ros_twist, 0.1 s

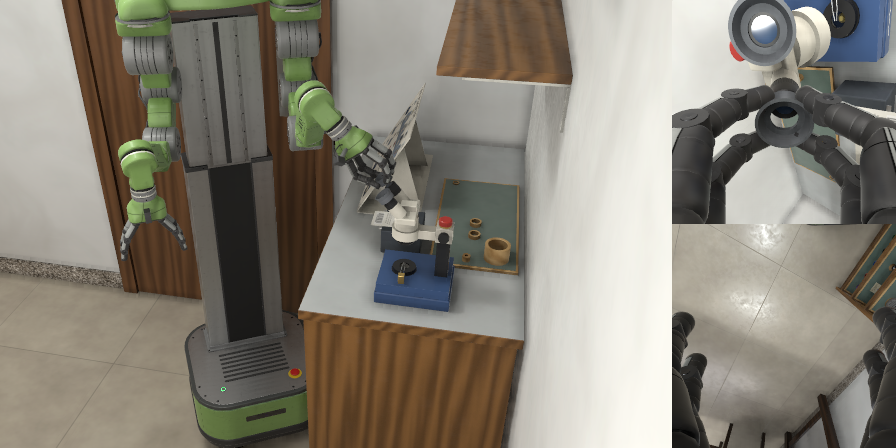R 372 -269 125, 0 0 -100, 0 100 0, 126, tips 18 -74 147, 18 74 147, -18 74 147, -18 -74 147. L 513 295 305, 27 60 -76, -59 -52 -62, 14, tips 19 15 146, 18 -15 145, -18 -15 145, -18 15 145. Base. Camera 1943 -256 1155, -81 24 -54, 29 96 -1

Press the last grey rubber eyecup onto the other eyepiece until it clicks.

right_twist: {linear: {x: 0.000, y: 0.000, z: 0.000}, angular: {x: 0.00, y: 0.00, z: 0.00}}
right_gripper: {position: 0.126}
right_thumb: {thumb_x: 0.000, thumb_y: 0.000, thumb_z: 0.000}
right_index: {index_x: 0.000, index_y: 0.000, index_z: 0.000}
right_middle: {middle_x: 0.000, middle_y: 0.000, middle_z: 0.000}
right_ring: {ring_x: 0.000, ring_y: 0.000, ring_z: 0.000}
left_twist: {linear: {x: 0.005, y: 0.007, z: -0.013}, angular: {x: -0.11, y: -0.11, z: -0.13}}
left_gripper: {position: 0.000}
left_thumb: {thumb_x: 0.000, thumb_y: 0.000, thumb_z: 0.000}
left_index: {index_x: 0.000, index_y: 0.000, index_z: 0.000}
left_middle: {middle_x: 0.000, middle_y: 0.000, middle_z: 0.000}
left_ring: {ring_x: 0.000, ring_y: 0.000, ring_z: 0.000}
cmd_vel: {linear: {x: 0.000, y: 0.000}, angular: {z: 0.00}}
